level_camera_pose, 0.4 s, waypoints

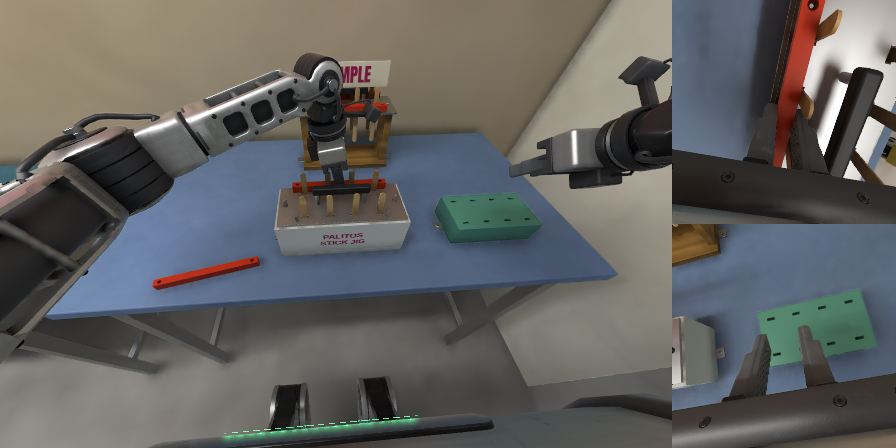R 334 238 323, -5 76 64, 100 0 7, 28. L 9 325 393, 17 98 2, 7 0 -100, 15. Base. Head -4 50. Camera 445, 0 77 64, 100 0 0
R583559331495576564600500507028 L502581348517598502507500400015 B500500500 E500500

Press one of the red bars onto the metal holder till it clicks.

L502580348517598502507500400035
